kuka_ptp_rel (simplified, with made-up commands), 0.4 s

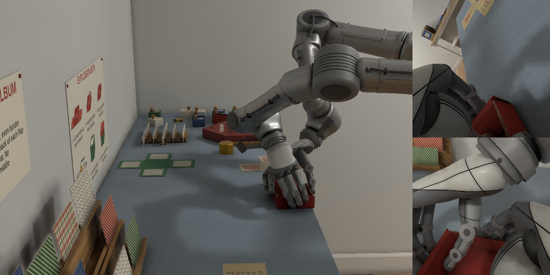R joints 96 47 -106 120 -153 43 -38, 552 -1 29, 0 56 -83, 100 0 0, 90, tips 10 -3 133, 25 102 136, 7 104 135, -11 106 131. L joints 98 17 -113 62 -68 106 -40, 551 59 21, -39 7 -92, 4 -100 -9, 14, tips 16 -35 133, 24 -65 135, 7 -66 135, -11 -68 131. Torso joints 625. Base. Camera 737 1537 591, 2 -97 -26, -100 -2 -3

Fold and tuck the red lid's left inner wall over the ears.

R: GRIP(75.7)
L: PTP_REL {A1 -1.32, A2 9.21, A3 4.78, A4 8.48, A5 0.03, A6 -9.09, A7 -1.89}
L: GRIP(0.0)
L: SET_thumb({thumb_x 1.7, thumb_y -11.7, thumb_z -7.2})
L: SET_index({index_x -0.2, index_y 6.5, index_z -3.6})
L: SET_middle({middle_x -0.8, middle_y 3.8, middle_z -2.3})
L: SET_ring({ring_x 0.0, ring_y 1.3, ring_z -0.2})
